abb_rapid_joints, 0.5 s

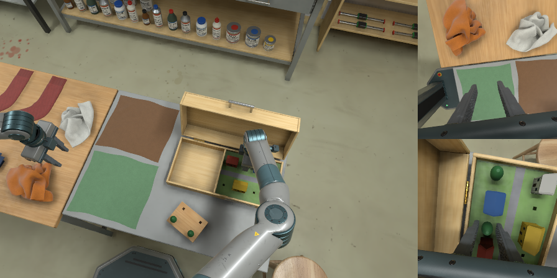R joints 74 39 -101 60 -91 66 -67, 709 -396 55, 0 -1 -100, -100 0 0, 41. L joints 91 56 -98 125 -94 83 -20, 494 275 255, 0 0 -100, 100 1 0, 49. Torso joints 840. Base. Camera 267 -339 1265, 39 10 -92, 25 -97 0
T_ROB_R: MoveAbsJ [74.3,38.8,-100.9,60.2,-90.9,66.1,-67.2], vmax, fine, tool0;
T_ROB_R: g_MoveTo 40.7;
T_ROB_L: MoveAbsJ [90.9,55.9,-98.1,124.7,-94.2,83.4,-20.3], vmax, fine, tool0;
T_ROB_L: g_MoveTo 48.7;
Set_torso [839.9];
Set_base [0.0,0.0,0.0];

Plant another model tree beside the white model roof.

T_ROB_R: MoveAbsJ [78.0,41.2,-100.6,65.3,-90.9,69.5,-64.8], vmax, fine, tool0;
Set_base [-0.1,0.0,0.0];
